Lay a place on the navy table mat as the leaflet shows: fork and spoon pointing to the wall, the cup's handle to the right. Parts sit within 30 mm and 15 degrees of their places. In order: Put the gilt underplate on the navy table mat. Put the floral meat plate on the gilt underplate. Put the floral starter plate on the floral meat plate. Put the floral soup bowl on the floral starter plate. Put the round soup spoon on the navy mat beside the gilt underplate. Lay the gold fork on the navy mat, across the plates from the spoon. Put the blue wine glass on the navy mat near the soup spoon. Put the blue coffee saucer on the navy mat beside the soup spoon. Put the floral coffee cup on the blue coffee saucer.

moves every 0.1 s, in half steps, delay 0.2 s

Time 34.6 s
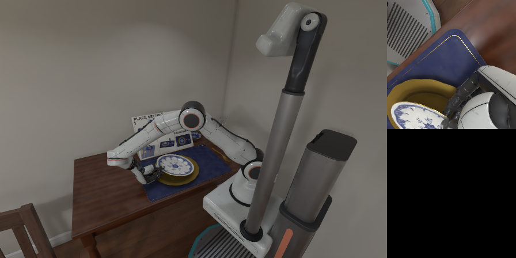C527 R458674454570523568484597484000t522556676i529577678m506577677r483571673l461574655e500568413

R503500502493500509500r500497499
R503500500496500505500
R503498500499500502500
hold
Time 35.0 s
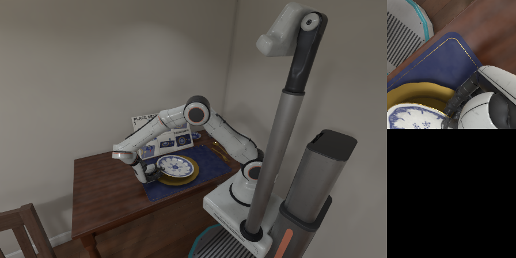C527 R458676454567535566475594476000t522557676i529576678m506576677r483571673l461574655e505563415

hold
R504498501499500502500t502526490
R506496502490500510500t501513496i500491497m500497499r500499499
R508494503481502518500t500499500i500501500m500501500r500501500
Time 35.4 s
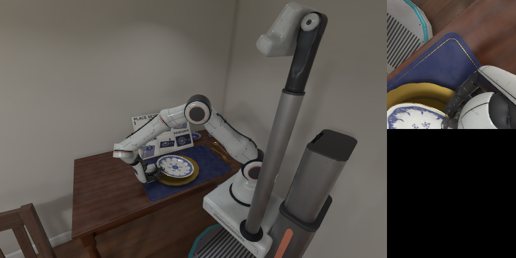C527 R458676454567536565474593475000t522557676i529576678m506576677r482571673l461574655e505562415

R509494505475502526500l500501500
R509496507471500531500t500498500i499502500m500501500r500501500l500502500
R509496507467500533500t500498500i500502500m500502500r500501500l500503500
R509498507467502533500t500497500i500503500m500503500r500502499l500504500
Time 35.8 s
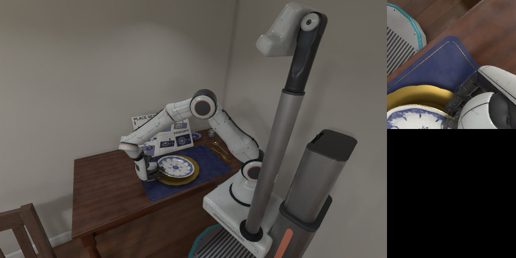C527 R459677454561552560463586464001t522555676i530578678m506577678r482573673l461575655e512556417

R510500510467502533500t500491500i500508500m500509500r500511499l500513500
R511500511468502531500t500486500i500513500m500514500r500518500l500517500
R510500510472500529500t500483501i500521500m500514500r501522499l499519500
R508504506473500528500t500485500i500518499m500512499r502522498l501513500
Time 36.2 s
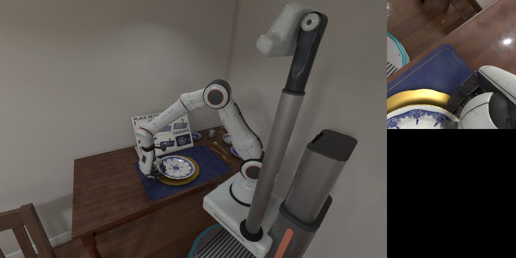C527 R460679454546577544445563445010t522551676i529583678m506582678r482579673l461581655e525547422

R508506506473502525500i500509499m500513499r501511499l500511500
R508506506473502525500i501508501m500512500r500502501
R505506504477502523500m499510501
R500506500484500518500i501507502m499508502
